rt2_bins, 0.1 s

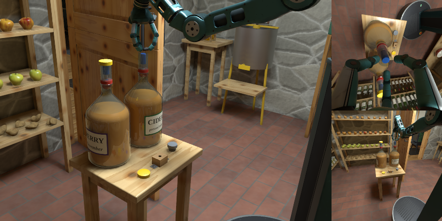R 591 -206 409, -14 21 -97, -60 76 25, 40, tips 0 -28 153, 24 14 153, -25 14 152. Base. Camera 298 989 656, 15 -91 -39, -98 -17 3

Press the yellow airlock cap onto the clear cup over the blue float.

0 129 130 132 127 126 129 183 128 125 129 130 129 128 126 129 128 128 128 128
